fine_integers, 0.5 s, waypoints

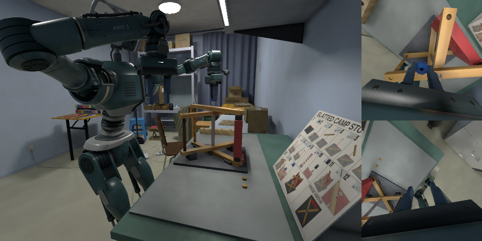R 377 -283 335, -1 -1 -100, -65 -76 2, 43. L 479 173 306, -1 0 -100, 52 -85 0, 29. Base. Camera 607 -764 375, -31 93 -19, 95 31 -3
37697,-28296,33475,29333,-10807,-34,4262,47935,17328,30620,-30221,-8529,132,2858,0,0,0

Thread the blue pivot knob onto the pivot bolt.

37694,-28300,33471,29339,-10811,-44,4262,48738,10712,31258,-29083,-11942,58,69,1,-1,-1
